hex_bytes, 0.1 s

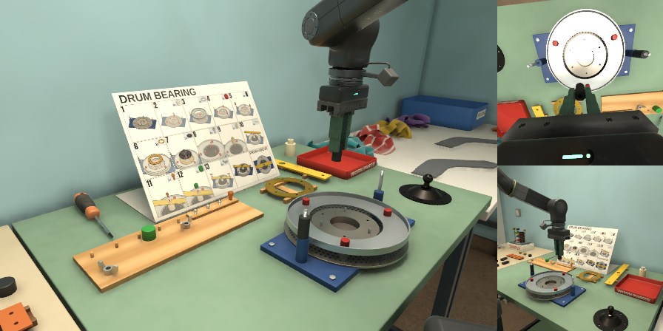R 189 203 695, -1 100 -1, -71 -1 -70, 18. Base. Camera 1239, 1 34 94, 100 -2 0

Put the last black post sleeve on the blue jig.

8866B6800800800800FEE800800800
